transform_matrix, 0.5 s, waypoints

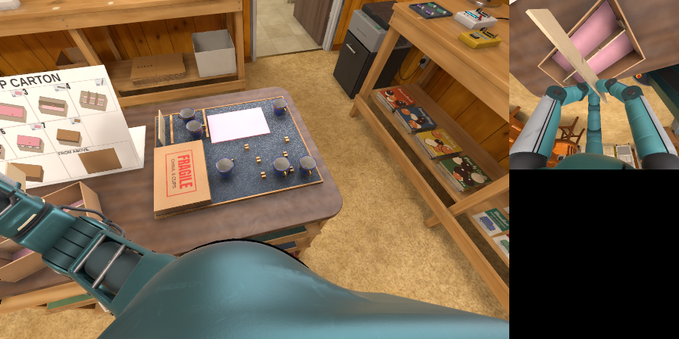R 395 434 182, -7 7 -100, -76 -64 0, 1, tips 0 -8 152, 10 6 153, -6 3 152. Base. Camera 99 -16 598, 54 -12 -83, -23 -97 0
matrix: 0.642 -0.764 -0.066 0.395 -0.761 -0.645 0.072 0.434 -0.097 0.004 -0.995 0.182; gripper: 0.001; thumb: 0.000 -0.008 0.152; index: 0.010 0.006 0.153; middle: -0.006 0.003 0.152
base: 0.000 0.000 0.000

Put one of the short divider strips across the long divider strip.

matrix: 0.737 -0.627 -0.250 0.360 -0.663 -0.742 -0.095 0.474 -0.126 0.236 -0.963 0.161; gripper: 0.000; thumb: 0.000 0.000 0.148; index: -0.004 -0.002 0.146; middle: 0.005 -0.003 0.146
